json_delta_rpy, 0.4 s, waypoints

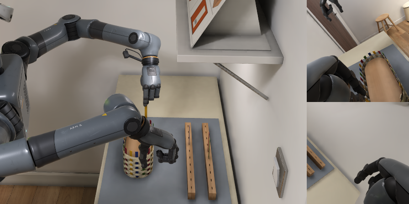R 517 -372 305, 0 0 -100, 100 0 0, 45, tips 17 5 123, 27 88 125, 6 44 74, -13 40 67. L 554 97 202, -7 -9 -99, -2 100 -9, 0, tips 17 -42 123, 24 -53 124, 6 -45 63, -14 -42 57. Base. Camera 332 -1339 1134, 14 83 -54, 99 -17 0

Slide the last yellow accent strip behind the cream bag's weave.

{"right": {"position": {"x": 0.5, "y": 0.0, "z": -0.3}, "thumb": {"thumb_x": 0.1, "thumb_y": 0.1, "thumb_z": 0.0}, "index": {"index_x": -0.4, "index_y": 0.2, "index_z": 0.0}, "middle": {"middle_x": 0.0, "middle_y": 0.0, "middle_z": 0.1}, "ring": {"ring_x": -0.2, "ring_y": 0.0, "ring_z": 0.1}}, "left": {"position": {"x": 1.6, "y": -0.9, "z": -58.3}, "rotation": {"roll": -0.1, "pitch": 0.0, "yaw": 0.1}, "thumb": {"thumb_x": 0.5, "thumb_y": -0.4, "thumb_z": -0.5}, "index": {"index_x": 0.0, "index_y": 0.5, "index_z": -0.5}, "middle": {"middle_x": 0.0, "middle_y": 0.0, "middle_z": -0.1}, "ring": {"ring_x": 0.1, "ring_y": 0.0, "ring_z": -0.1}}}
